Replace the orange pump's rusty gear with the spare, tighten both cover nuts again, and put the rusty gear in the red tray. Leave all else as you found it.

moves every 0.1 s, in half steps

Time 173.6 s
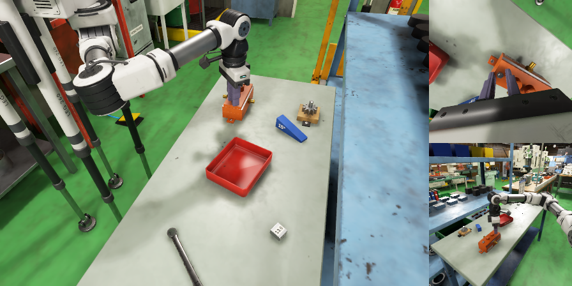C543 R515620426500600500462500592022e440575377

R500500500
hold
hold
R500500500500540500500
R500500500500580500500
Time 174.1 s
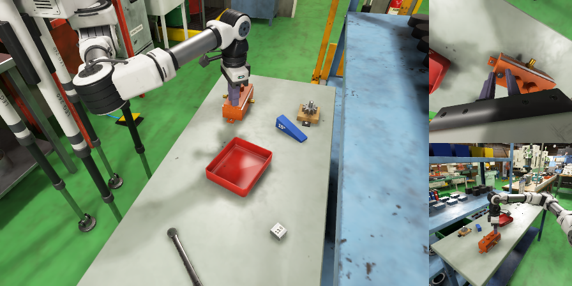C543 R515620426500600500481500598022e440575377

R500500500500600500500
R500500500500608500500
R500500500500612500500
R500500500500612498500
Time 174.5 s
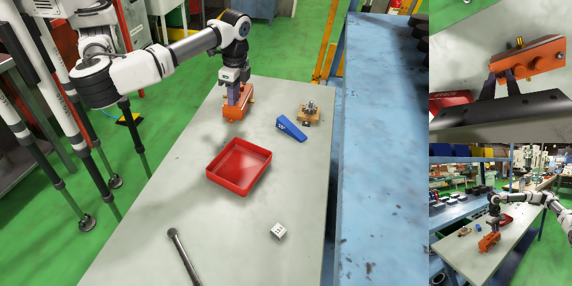C543 R515620426500600500557500582022e439571377

R500500500500610498500
R500500500500610500500
R500500500500612500500
R500500500498612500500
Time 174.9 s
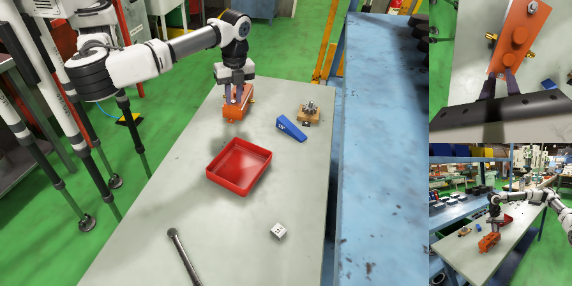C543 R515620426500600500599500515022e439567378

R500500500500610500500
R500500500500610498500
R500500500500612498500
R500500500500612500500
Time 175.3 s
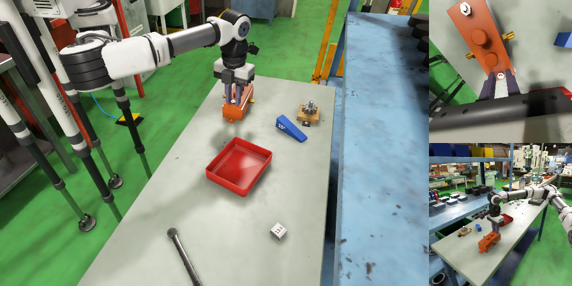C543 R515620426500600500578500438022e438562378

R500500500500612500500
R500500500498612500500
R500500500498610500500
R500498500500610498500
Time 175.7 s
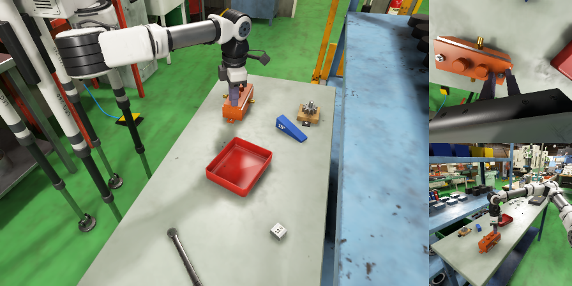C543 R515620426500600500508500400022e438555380

R500500500500612498500
R500500500500612500500e500500500
R500500500500612500500e501508498
R500500500500612500500
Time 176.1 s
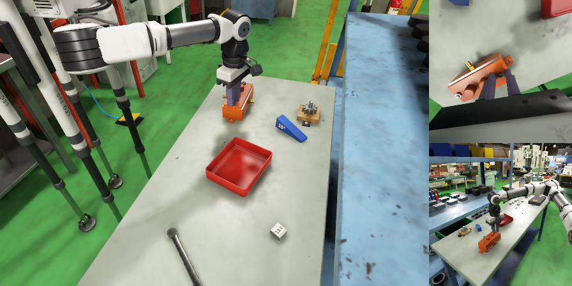C543 R515620426500600500431500427022e437553381

R500498500498610500500e500500500
R500500500498610500500e501508498
R500502500500604500500
R500500500500592498500e500506498
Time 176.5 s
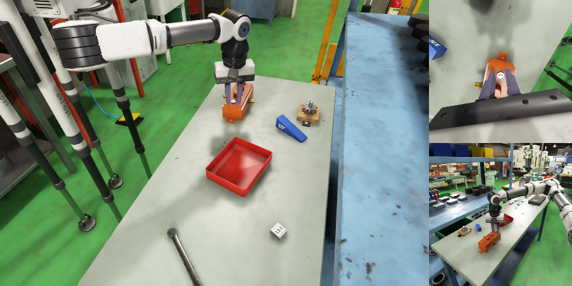C543 R515620426500600500400500497022e437552381

R500498500498556500500e503520493
R500500500500522500500
R500500500500504500500
R500500500500500500487
